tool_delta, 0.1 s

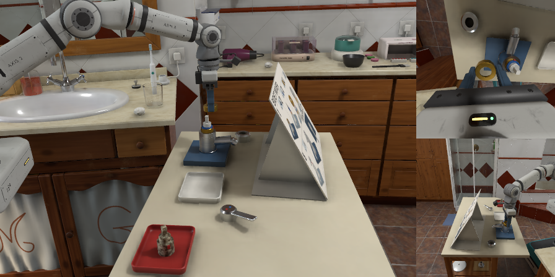R -7 387 1187, 1 100 0, 1 0 -100, 46. Camera 533, -2 39 92, 100 4 0

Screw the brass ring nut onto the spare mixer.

R492544469500499494489
